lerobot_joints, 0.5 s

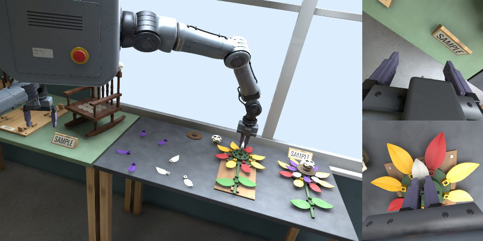R joints 37 86 -95 57 -35 25 -80, 185 -775 66, 0 0 -100, -43 -90 0, 13. L joints -25 16 -24 132 14 -104 15, 250 170 123, 0 0 -100, 0 -100 0, 94. Torso joints 509. Base. Camera -874 -181 739, 87 -21 -45, -17 -98 13
{"right_j1.pos": 36.6, "right_j2.pos": 85.9, "right_j3.pos": -95.3, "right_j4.pos": 57.2, "right_j5.pos": -34.7, "right_j6.pos": 24.7, "right_j7.pos": -79.8, "right_grip.pos": 14, "left_j1.pos": -24.5, "left_j2.pos": 15.9, "left_j3.pos": -24.3, "left_j4.pos": 131.9, "left_j5.pos": 14.0, "left_j6.pos": -103.5, "left_j7.pos": 15.0, "left_grip.pos": 100, "t1.pos": 508.6, "forward.pos": 0.0, "left.pos": 0.0, "turn_left.pos": 0.0}

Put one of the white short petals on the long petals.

{"right_j1.pos": 36.1, "right_j2.pos": 85.3, "right_j3.pos": -95.3, "right_j4.pos": 56.7, "right_j5.pos": -34.2, "right_j6.pos": 24.8, "right_j7.pos": -78.5, "right_grip.pos": 9, "left_j1.pos": -24.5, "left_j2.pos": 15.9, "left_j3.pos": -24.3, "left_j4.pos": 131.9, "left_j5.pos": 14.0, "left_j6.pos": -103.5, "left_j7.pos": 15.1, "left_grip.pos": 100, "t1.pos": 508.6, "forward.pos": -0.2, "left.pos": 0.1, "turn_left.pos": 0.0}
